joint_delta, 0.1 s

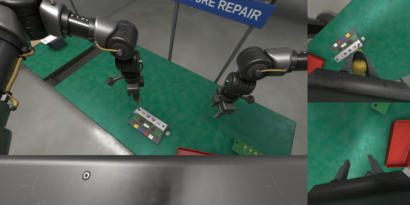R joints 90 46 -112 125 -72 -12 77, 399 -298 962, 0 0 -100, -100 0 0, 55. L joints 99 11 -112 108 -68 2 101, 460 85 1010, 0 0 -100, 100 9 0, 33. Torso joints 851. Base. Head 0 60. Camera 116 0 1530, 50 0 -87, 0 -100 0

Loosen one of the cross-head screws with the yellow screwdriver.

R500501500501500500501500 L516501507509495514468467 B500500500
